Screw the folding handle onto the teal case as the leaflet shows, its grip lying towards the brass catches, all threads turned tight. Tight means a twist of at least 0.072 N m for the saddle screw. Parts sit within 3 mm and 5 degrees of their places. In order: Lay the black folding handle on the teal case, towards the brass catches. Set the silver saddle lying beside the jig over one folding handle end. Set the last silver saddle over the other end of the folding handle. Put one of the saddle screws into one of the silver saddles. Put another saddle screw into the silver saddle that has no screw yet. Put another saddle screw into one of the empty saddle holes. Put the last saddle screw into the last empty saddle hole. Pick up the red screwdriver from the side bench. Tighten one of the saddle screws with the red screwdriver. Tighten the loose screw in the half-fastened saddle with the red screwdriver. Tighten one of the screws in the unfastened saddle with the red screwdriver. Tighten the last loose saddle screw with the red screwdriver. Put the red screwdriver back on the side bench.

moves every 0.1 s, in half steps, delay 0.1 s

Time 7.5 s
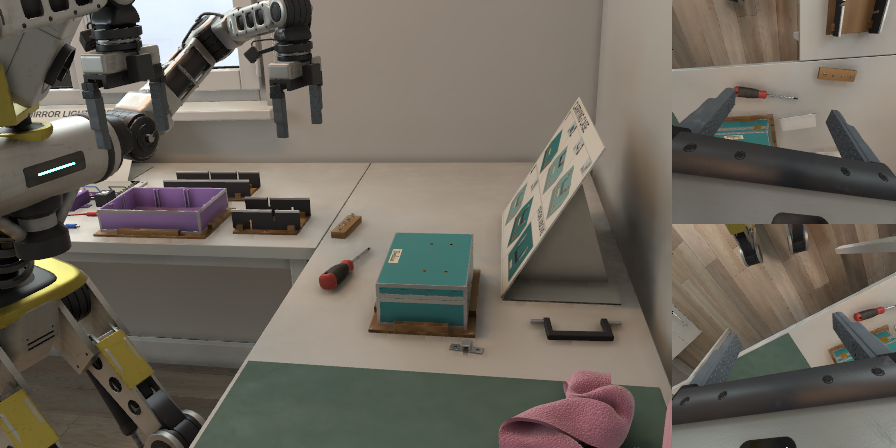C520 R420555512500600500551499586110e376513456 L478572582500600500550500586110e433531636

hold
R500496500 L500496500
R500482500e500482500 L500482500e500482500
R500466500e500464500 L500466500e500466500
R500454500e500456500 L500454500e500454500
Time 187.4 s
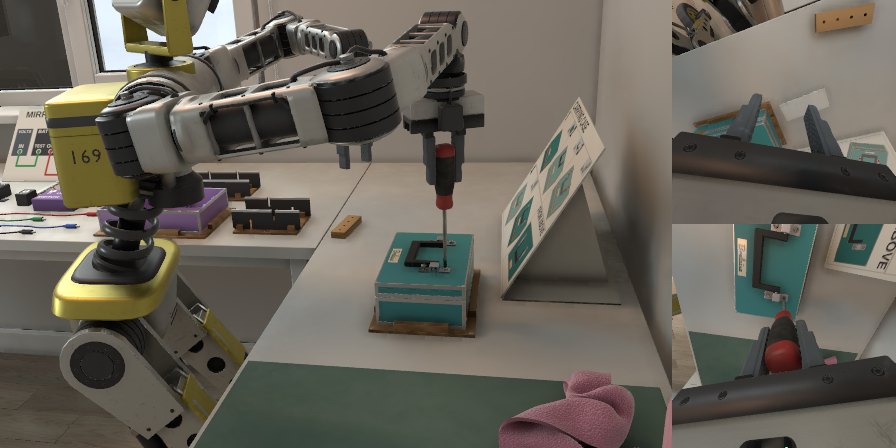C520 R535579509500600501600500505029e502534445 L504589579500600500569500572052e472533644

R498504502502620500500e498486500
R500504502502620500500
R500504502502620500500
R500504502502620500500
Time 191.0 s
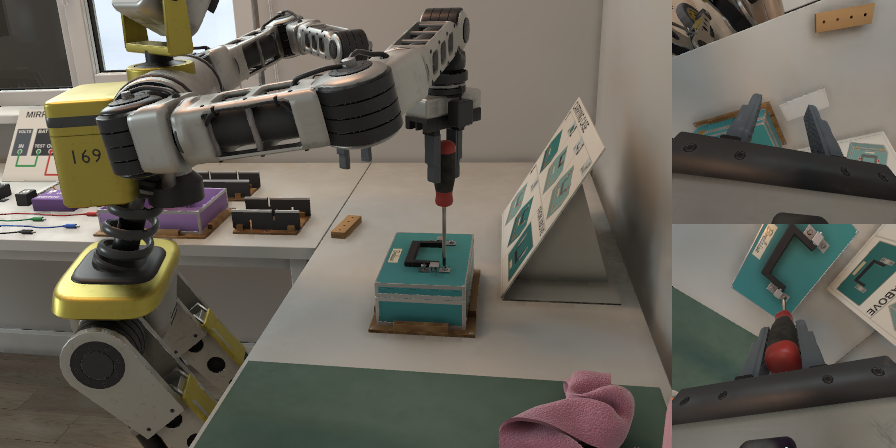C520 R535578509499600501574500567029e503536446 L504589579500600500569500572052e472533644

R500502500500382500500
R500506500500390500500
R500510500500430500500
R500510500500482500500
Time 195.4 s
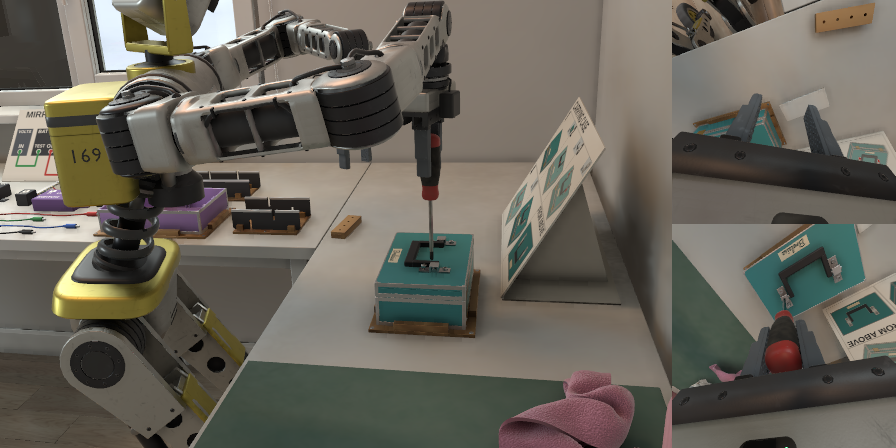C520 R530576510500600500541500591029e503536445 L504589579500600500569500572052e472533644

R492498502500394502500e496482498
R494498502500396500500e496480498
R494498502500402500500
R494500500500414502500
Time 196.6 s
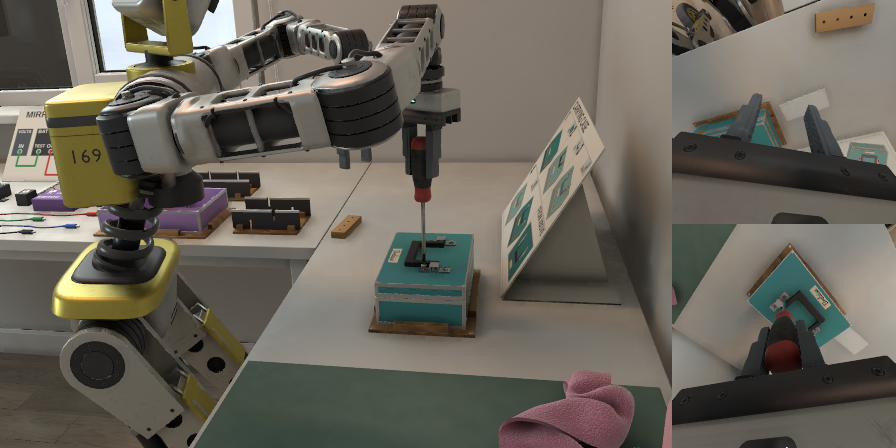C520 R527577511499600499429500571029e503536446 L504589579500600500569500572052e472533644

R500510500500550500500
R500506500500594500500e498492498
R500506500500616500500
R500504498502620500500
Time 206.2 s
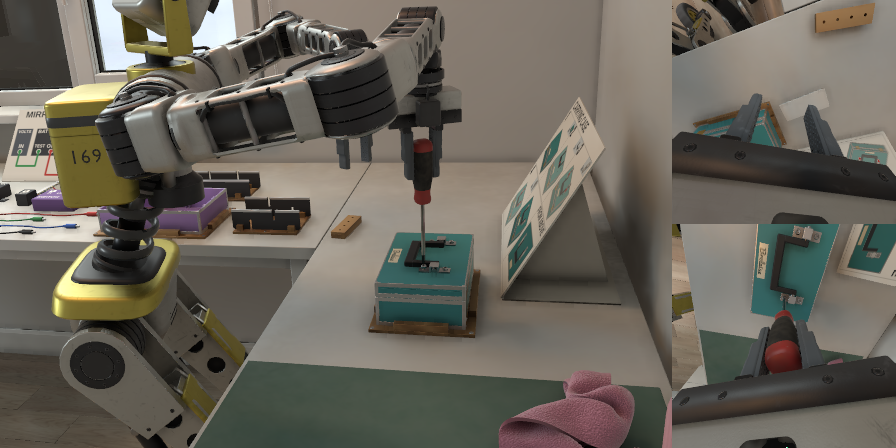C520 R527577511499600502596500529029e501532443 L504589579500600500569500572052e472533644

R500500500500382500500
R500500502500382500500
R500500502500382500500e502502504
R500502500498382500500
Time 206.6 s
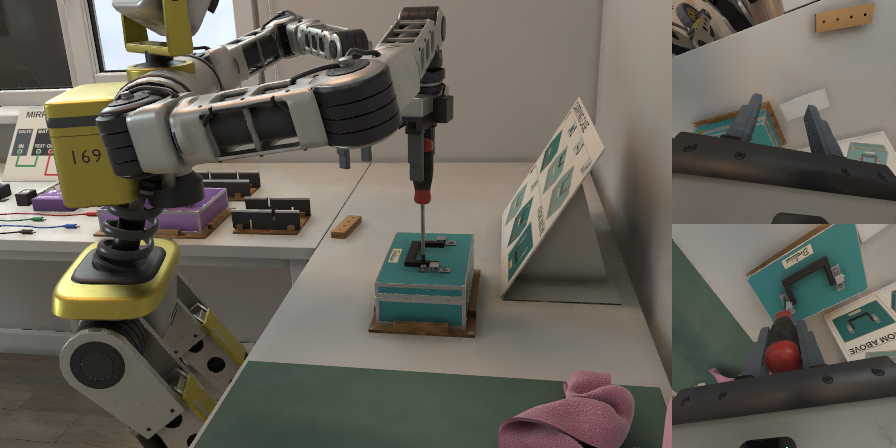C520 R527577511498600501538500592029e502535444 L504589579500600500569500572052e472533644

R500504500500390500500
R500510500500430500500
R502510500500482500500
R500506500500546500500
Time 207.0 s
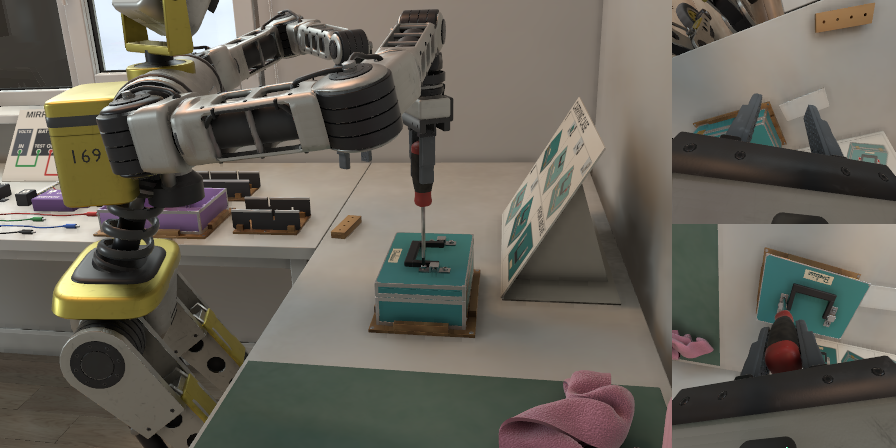C520 R527578511498600500477500597029e503536445 L504589579500600500569500572052e472533644

R500504500500594500500
R500504500500614500500
R500504500502618500500
R498504500502620500500
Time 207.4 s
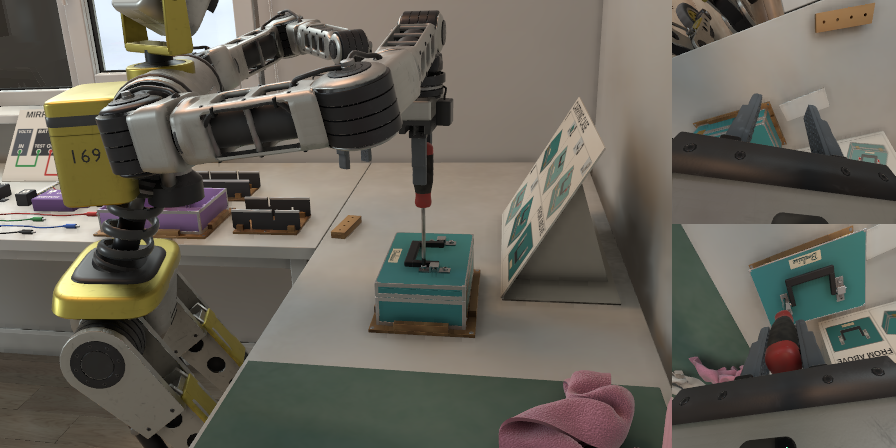C520 R527579511498600500531500595029e502536445 L503589579500600500569500572052e472533644

R498504500500620500500e496490494
R498504500500620500500
R498504500502620500500
R498504500502620500500
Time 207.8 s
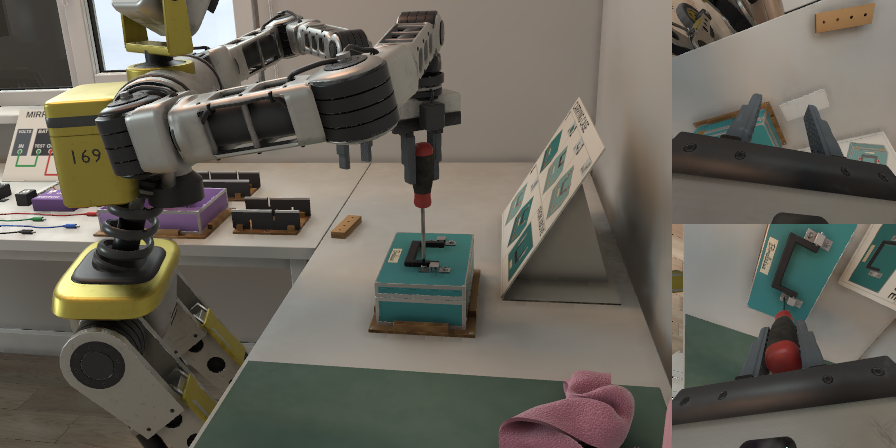C520 R527579511500600501596500527029e502534444 L503589579500600500569500572052e472533644

R500504502500620500500e496484498
R500504502500620500500
R500504502502620500500
R500504500502620500500
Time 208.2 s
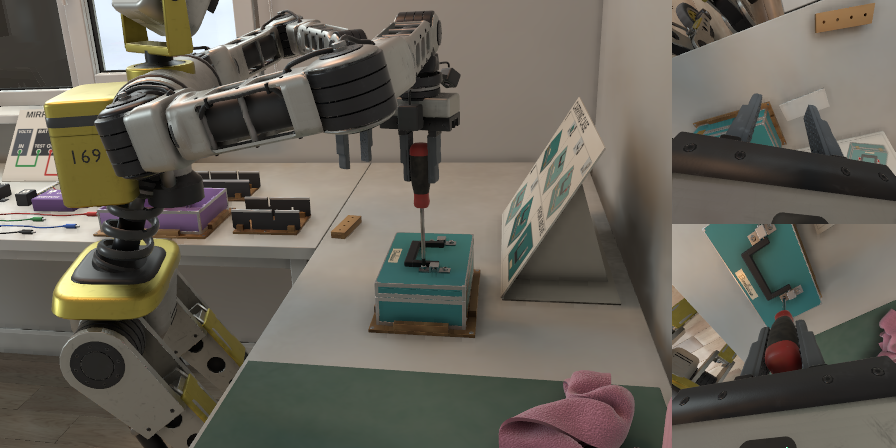C520 R527579511501600501582500443029e501531444 L503589579500600500569500572052e472533644

R500504502502620500500
R500504502500620500500
R500504502500620500500e496482502
R500504502502620500500
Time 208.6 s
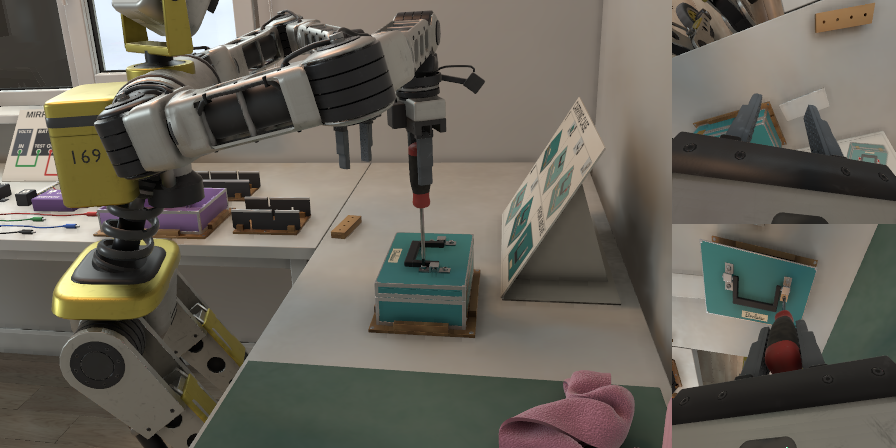C520 R527579511502600500508500400029e501529444 L503589579500600500569500572052e472533644

R500504502502620500500
R500504502500620500500
R500504502500620500500
R500504500500620500500
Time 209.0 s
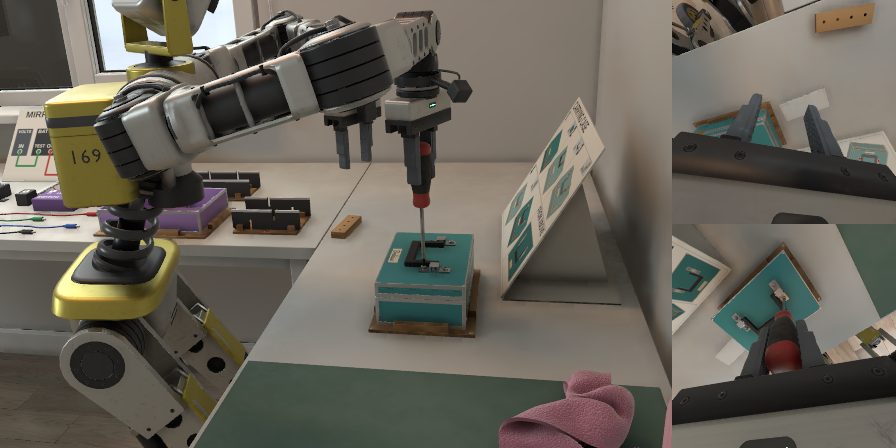C520 R527579511501600499428500430029e500525445 L504589579500600500569500572052e472533644

R500504500502612500500
R500504500502572500500
R500504502500528500500
hold
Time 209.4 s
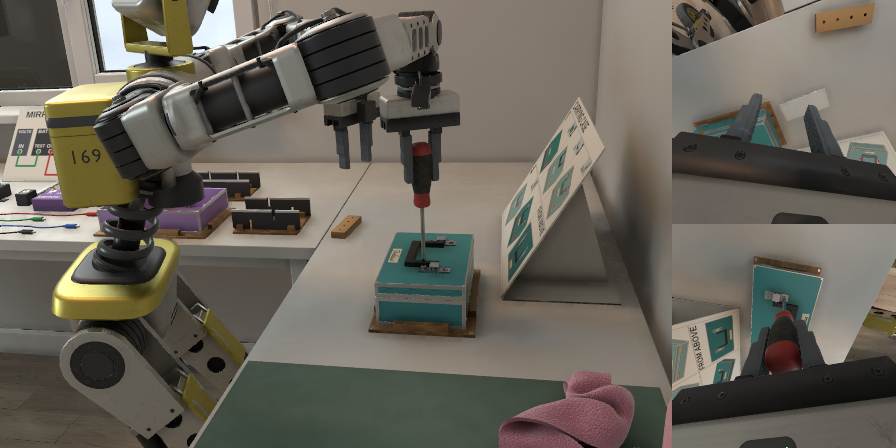C520 R527579511501600498401500487029e499523445 L503589579500600500569500572052e472533644

R500504500
R500504500502492500500e498496498
R500496500502452500500
R500490500500408500500
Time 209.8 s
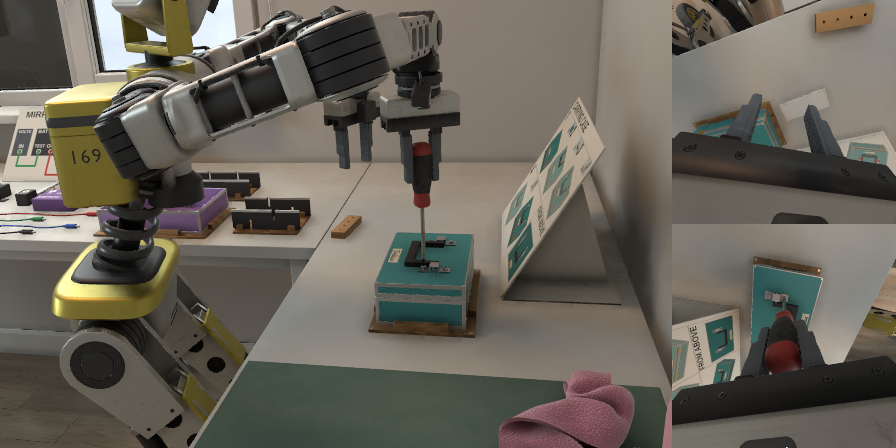C520 R527579511500600498402500481029e499522446 L503589579500600500569500572052e472533644

R500490500500386500500
R498496500500382500500
R498500500500382500500
R500500500500384500500
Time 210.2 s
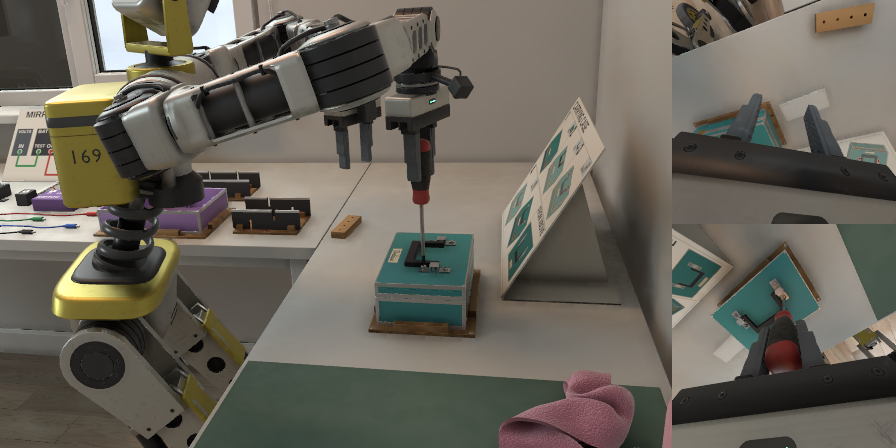C520 R527577511502600499448500414029e500525445 L504589579500600500569500572052e472533644

R500498498500384500500
R500498500500382500500e502512496
R500500500500382500500
R500500500500382500500
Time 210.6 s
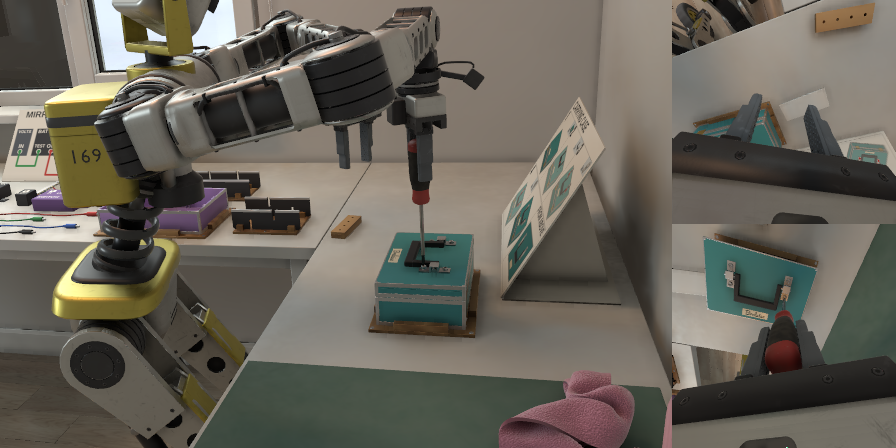C520 R527577511502600501533500405029e500528444 L504589579500600500569500572052e472533644

R500500498500382500500
R502500500500382500500
R502500500500382500500e502508500
R500500500500382500500
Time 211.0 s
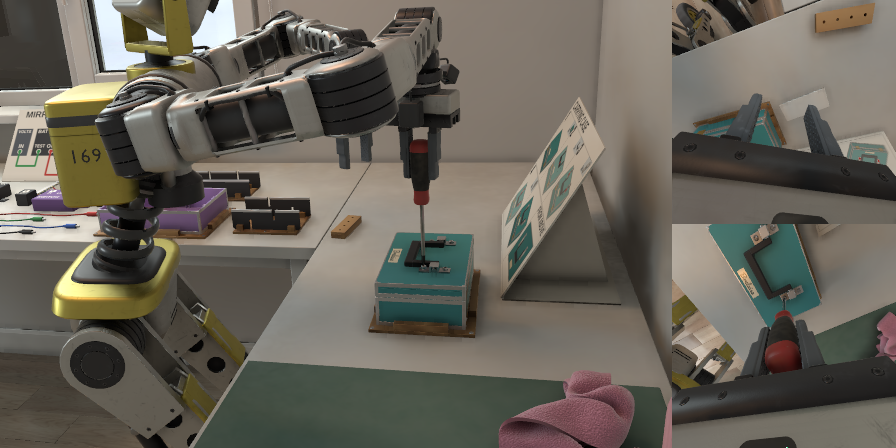C520 R527577511501600502589500455029e501532443 L504589579500600500569500572052e472533644

R500500500500382500500
R500500500500382500500
R500498500500382500500
R500500500500382500500
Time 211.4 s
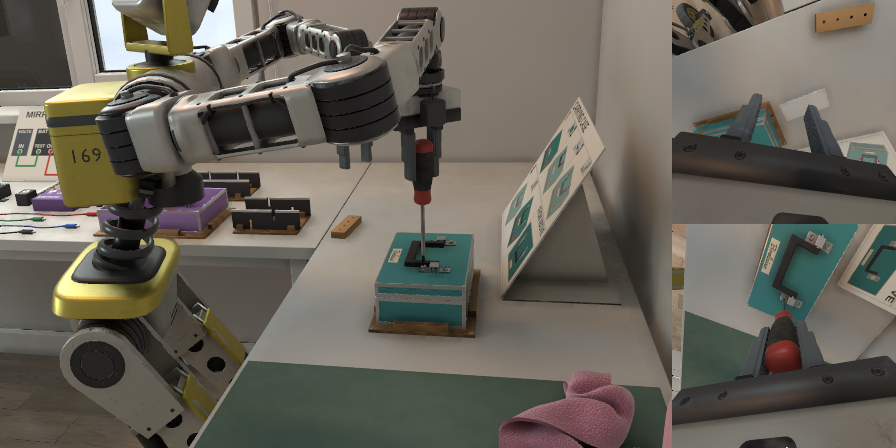C520 R527577511499600502587500550029e502534444 L504589579500600500569500572052e472533644

R500500500498382500500
R500500500498382500500e502502506
R500502502500382500500
R502504502500390500500
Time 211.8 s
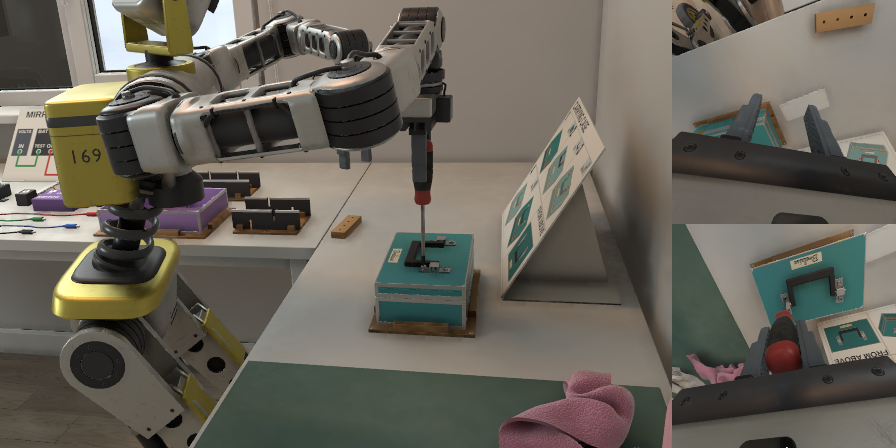C520 R527578511498600500517500599029e502536445 L504589579500600500569500572052e472533644

R502508500500432500500
R500510500500484500500
R500508500500544500500
R500504500500592500500
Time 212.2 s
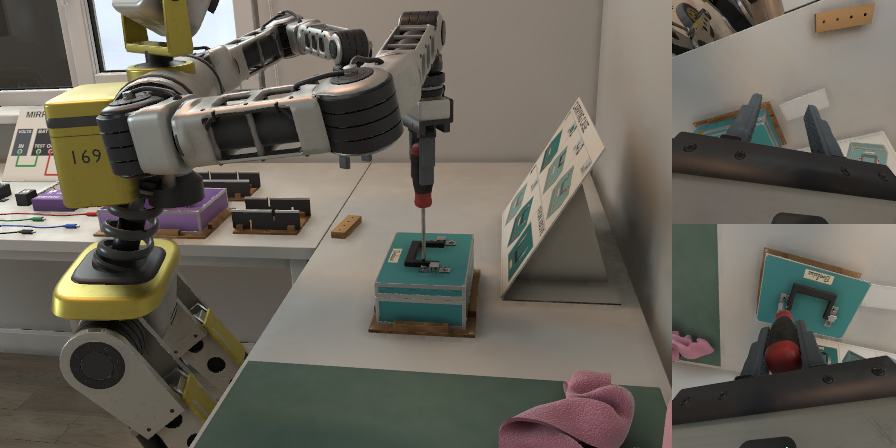C520 R527579511499600499482500598029e503537445 L504589579500600500569500572052e472533644

R500504500500614500500
R500504498502620500500
R498504498502620500500e494488488
R498504500500620500500
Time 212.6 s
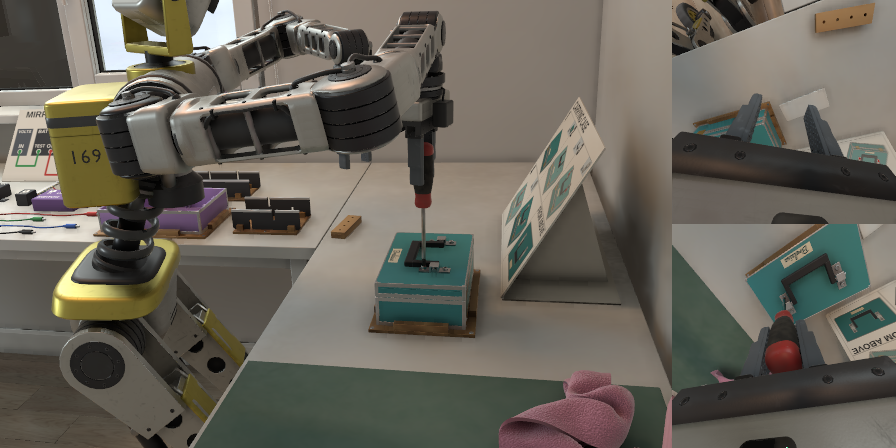C520 R527579511499600500551500586029e502536445 L504589579500600500569500572052e472533644

R498504502500620500500
R498504500500620500500
R498504500502620500500
R500504500502620500500
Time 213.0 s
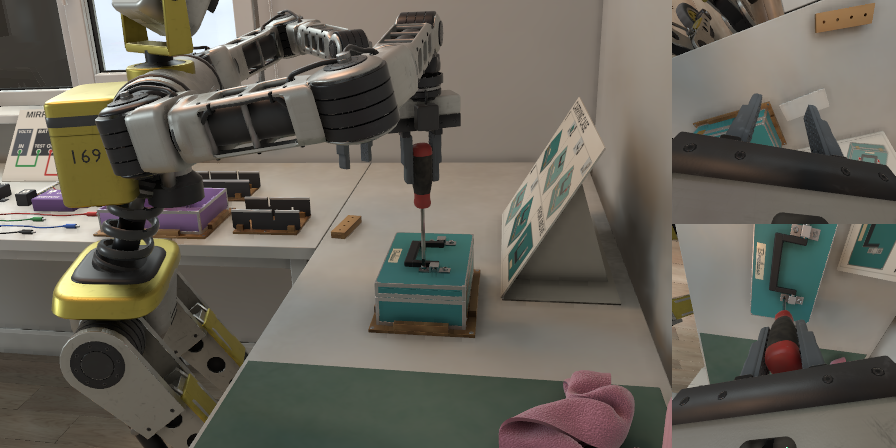C520 R527579511500600501600500504029e502534444 L503589579500600500569500572052e472533644

R500504502502618500500
R500504502502618500500e496484498
R500504502502620500500
R500504502502620500500
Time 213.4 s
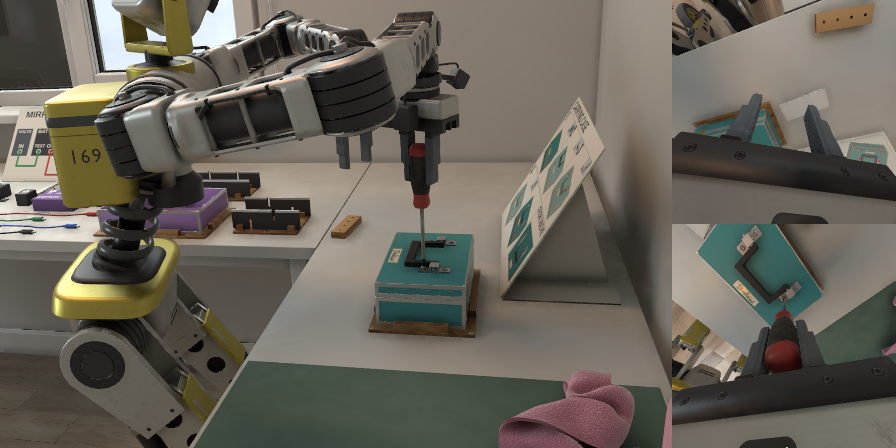C520 R527579511501600501568500426029e501531443 L503589579500600500569500572052e472533644

R500504502502620500500
R500504502502620500500
R500504502500620500500
R500504502500620500500
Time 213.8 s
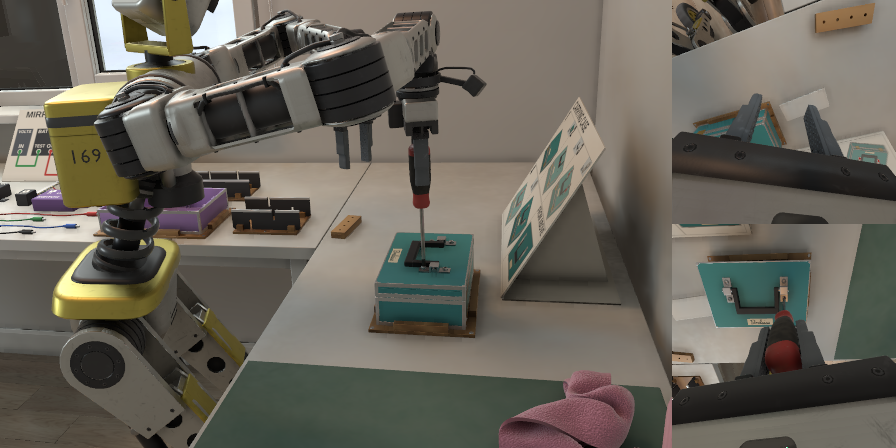C520 R527579511502600500486500401029e501529444 L503589579500600500569500572052e472533644

R500504502502618500500
R500504500502618500500e496482502
R502504500500620500500
R502504502500612500500
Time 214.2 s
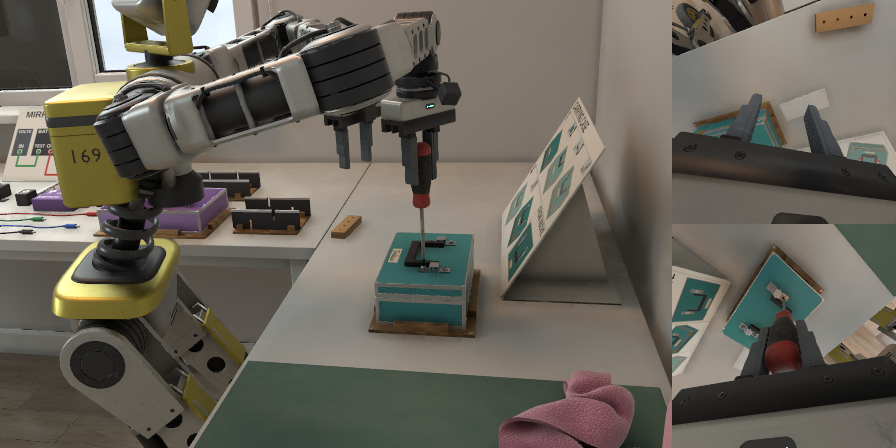C520 R527579511501600499415500447029e500526445 L504589579500600500569500572052e472533644

R500504500500570500500
R500504500500526500500
R500504500500506500500
hold
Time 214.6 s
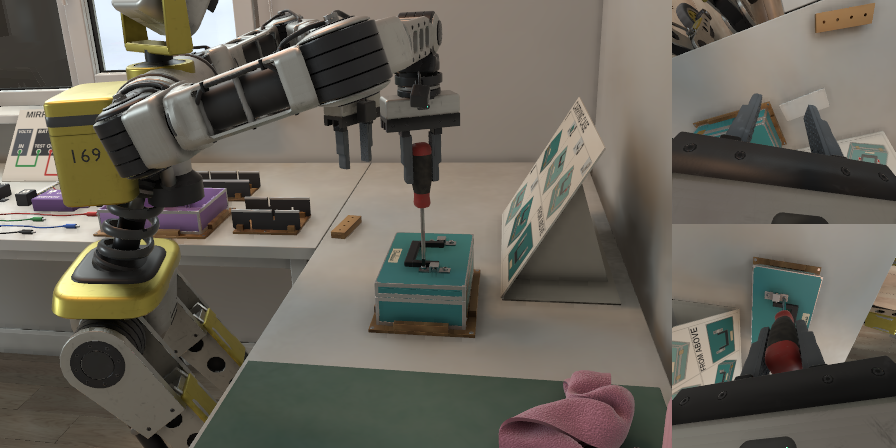C520 R527579511500600498401500487029e500524446 L503589579500600500569500572052e472533644

hold
R500496500500452500500
R500490500500402500500
R500490500502384500500
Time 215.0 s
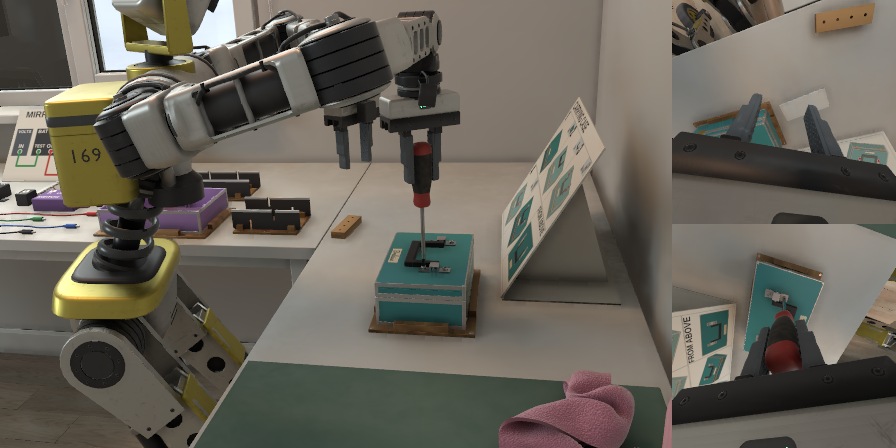C520 R527578511501600498407500464029e500524446 L504589579500600500569500572052e472533644

R498496500500382500500
R500500498500382500500
R500500500500382500500
R500500500500382500500e500508496
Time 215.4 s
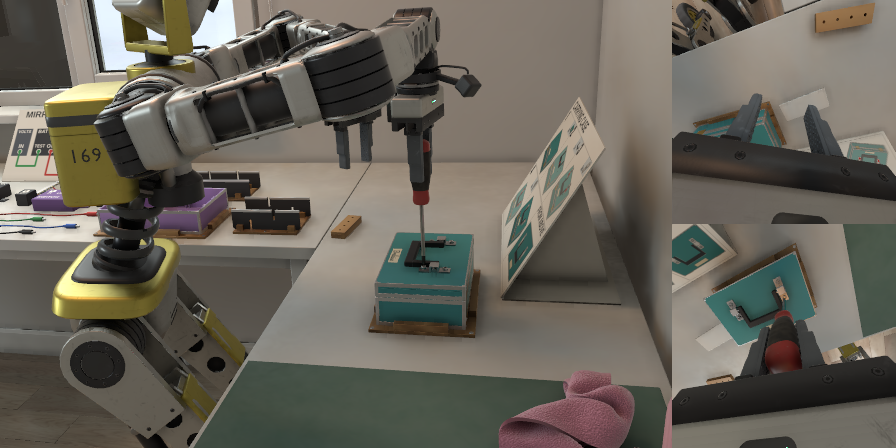C520 R527578511501600500468500405029e501527444 L504589579500600500569500572052e472533644

R500498500500382500500
R500498498500382500500
R500500498500382500500
R500500500500382500500
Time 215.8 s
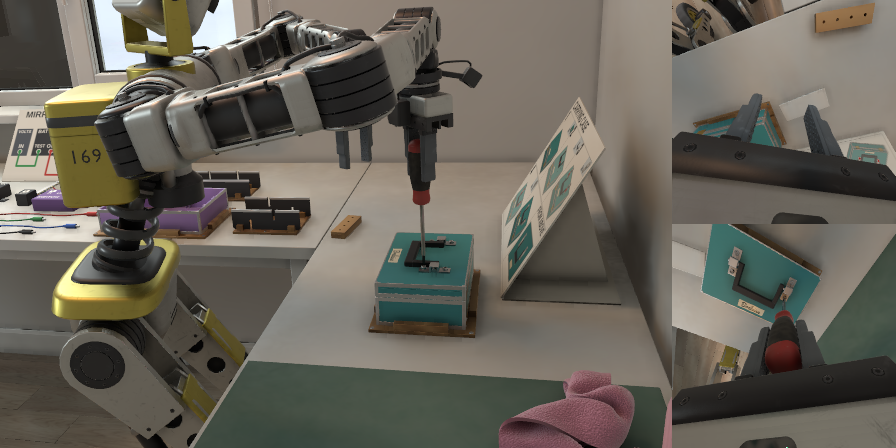C520 R527578511501600501553500415029e501530444 L504589579500600500569500572052e472533644

R500500500500384500500
R500500500500382500500
R500500500500382500500
R500500500500382500500e502506502
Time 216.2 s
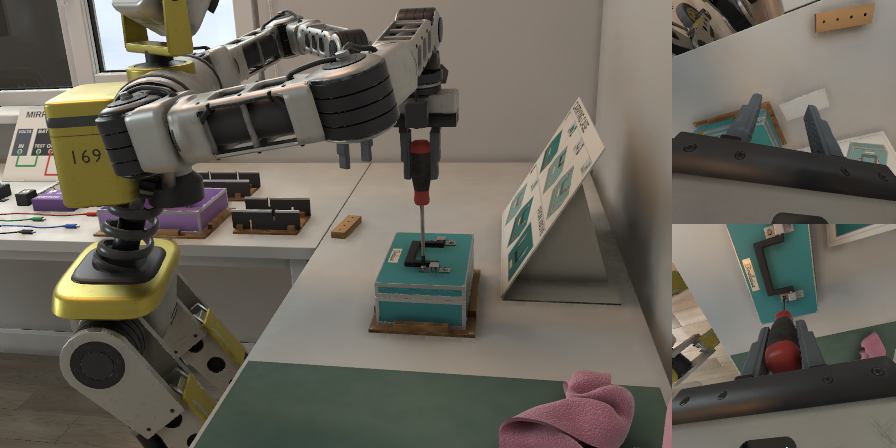C520 R527578511500600502599500486029e501533443 L504589579500600500569500572052e472533644

R502500500500382500500
R502500500500382500500
R500500500500382500500
R500500500500382500500
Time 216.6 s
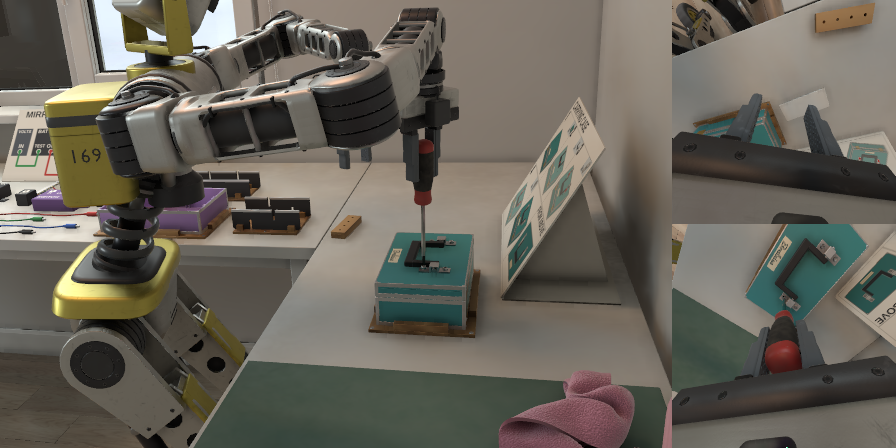C520 R527578511499600502574500567029e502535444 L504589579500600500569500572052e472533644

R500500502500382500500
R500502502498382500500
R500504500498390500500
R500508500500432500500
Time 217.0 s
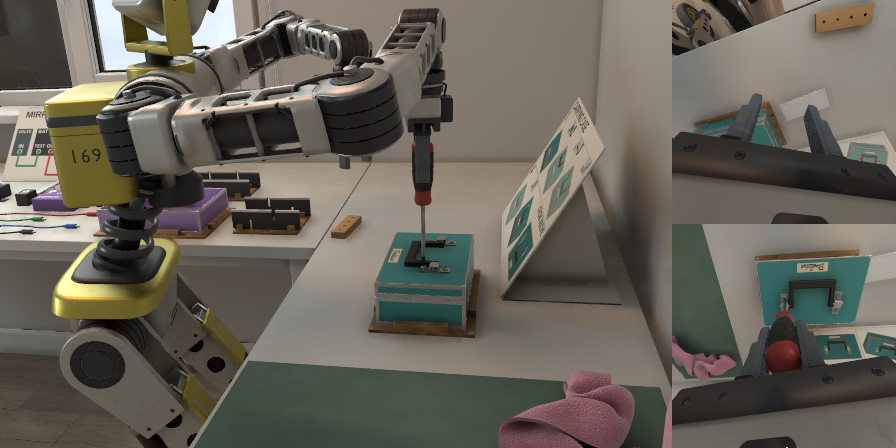C520 R527578511498600500496500600029e503537445 L504589579500600500569500572052e472533644

R500510500500484500500
R500506500500544500500e498494496
R500504500500592500500
R500504498500614500500
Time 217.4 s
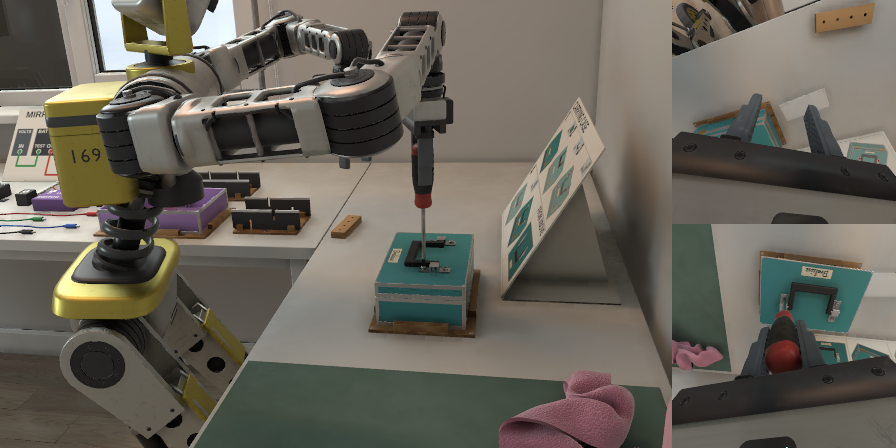C520 R527579511498600500499500600029e503538445 L503589579500600500569500572052e472533644

R500504498502618500500
R500504498502620500500
R500504500500620500500
R498504502500620500500e496486496
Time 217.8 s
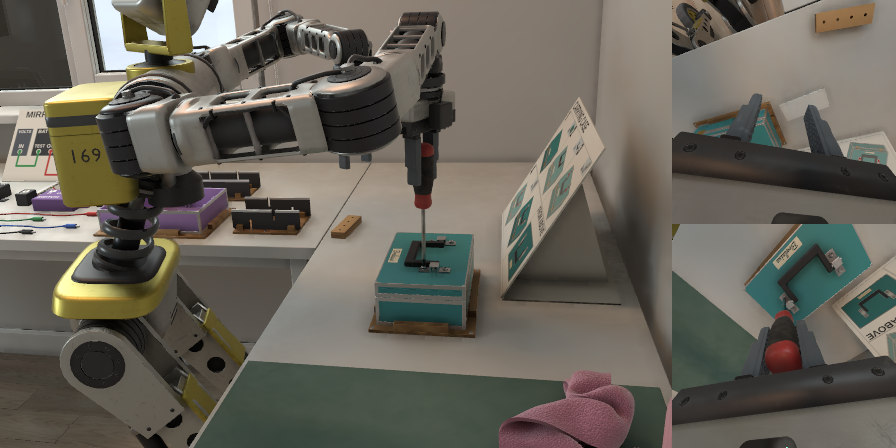C520 R527579511499600501576500565029e502537444 L503589579500600500569500572052e472533644

R498504500500618500500
R498504500500618500500
R500504500500620500500
R500504500500620500500
